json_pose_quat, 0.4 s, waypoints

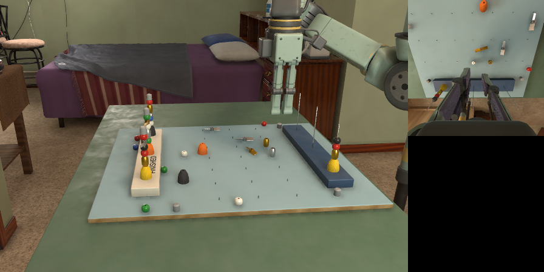R 554 37 129, -1 1 -100, -1 -100 -1, 24. Base. Camera 774 783 355, -7 -93 -37, -100 8 0
{"arm": {"position": [0.554, 0.037, 0.129], "rotation": [0.003, -1.000, 0.004, 0.003], "gripper": 0.024}, "base": [0.000, 0.000, 0.000]}

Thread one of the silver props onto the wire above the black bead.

{"arm": {"position": [0.615, -0.051, 0.062], "rotation": [-0.002, -1.000, 0.012, 0.000]}}
